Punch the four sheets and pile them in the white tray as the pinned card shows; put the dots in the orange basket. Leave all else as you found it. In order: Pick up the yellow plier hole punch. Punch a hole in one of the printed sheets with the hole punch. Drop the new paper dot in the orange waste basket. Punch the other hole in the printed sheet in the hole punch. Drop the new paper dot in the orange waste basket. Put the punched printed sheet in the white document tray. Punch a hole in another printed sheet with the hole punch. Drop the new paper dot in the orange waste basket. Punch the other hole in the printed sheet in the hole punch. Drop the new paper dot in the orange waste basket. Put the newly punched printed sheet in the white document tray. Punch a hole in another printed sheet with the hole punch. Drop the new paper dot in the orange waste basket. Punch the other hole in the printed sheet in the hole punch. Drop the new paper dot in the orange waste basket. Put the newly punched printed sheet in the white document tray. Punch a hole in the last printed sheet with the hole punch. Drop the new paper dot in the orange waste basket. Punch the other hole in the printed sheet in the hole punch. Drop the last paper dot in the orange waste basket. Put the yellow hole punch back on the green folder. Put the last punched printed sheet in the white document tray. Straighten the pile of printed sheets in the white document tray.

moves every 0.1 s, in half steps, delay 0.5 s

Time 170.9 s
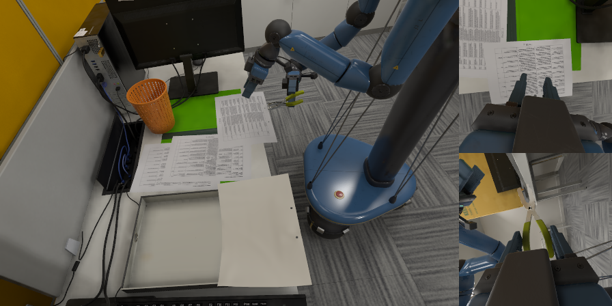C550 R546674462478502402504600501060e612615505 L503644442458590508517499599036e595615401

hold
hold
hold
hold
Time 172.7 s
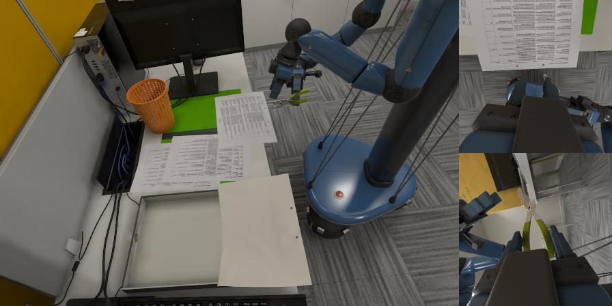C550 R551673463478501402505600500060e617615504 L525650445471595504513500599036e603615397

R519502546500508500500 L506512494468544517500
R517502547500508500500 L506510495468544517500
R517502547498508499500 L506512495469544518500
R517504547498510499500 L506512495469544518500
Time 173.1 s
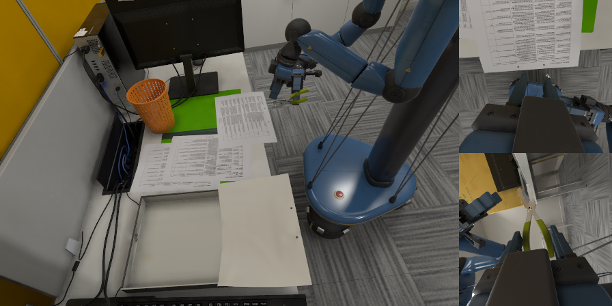C550 R551673465477501403505600500060e618615504 L524651445469595501520505598036e604615396

R517504547500510500500 L505510497469544518500
R517502547500508500500 L504510499469544518500
R514502544500508500500 L505510497468544517500
R508502528 L505510497468544517500
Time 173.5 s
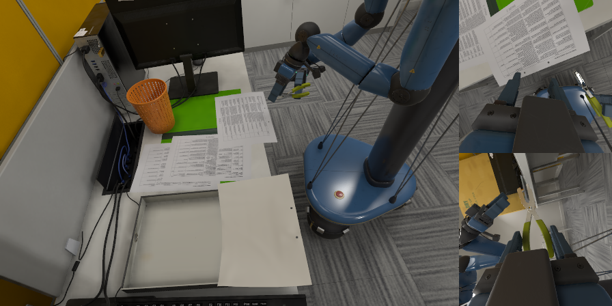C550 R555674476470502404505600500060e620615503 L526653443456589491548532582060e607615393

L504512499469544520500
L498526499473536525500
L490540499477526533500
L482548499485516535500
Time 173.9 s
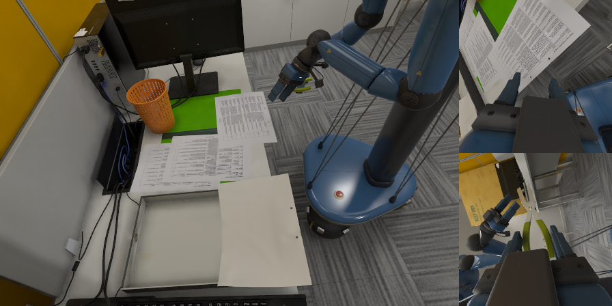C550 R558674486464501407506600499060e619615503 L527656443441580488565556551060e611615387

L475548499494506534500
L471532499499502523500
L469516499500500513500
L468506496500500506500
